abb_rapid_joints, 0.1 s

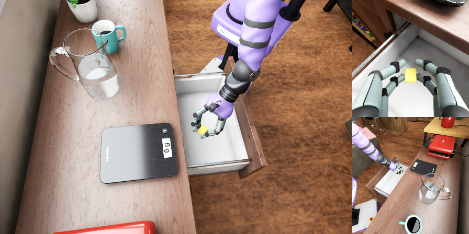R joints -16 45 12 120 -128 32 -119, 585 159 724, 62 -7 -78, -10 -99 0, 18, tips 19 -17 146, 18 17 147, -18 19 147, -18 -18 147. Torso joints 440. Camera 887 244 1401, -38 -25 -89, -62 78 4
MoveAbsJ [-15.8,44.8,11.5,120.3,-127.6,32.0,-118.6], vmax, fine, tool0;
g_MoveTo 17.5;
Set_thumb [18.7,-16.8,146.3];
Set_index [18.4,16.7,146.9];
Set_middle [-18.4,18.7,147.0];
Set_ring [-18.4,-18.4,146.8];
Set_torso [440.2];

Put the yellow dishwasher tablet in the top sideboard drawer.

MoveAbsJ [-12.6,53.6,13.4,116.2,-134.4,35.7,-115.4], vmax, fine, tool0;
g_MoveTo 17.9;
Set_thumb [18.7,-17.0,146.3];
Set_index [18.4,17.0,147.0];
Set_middle [-18.4,3.7,142.0];
Set_ring [-18.4,-4.6,142.0];
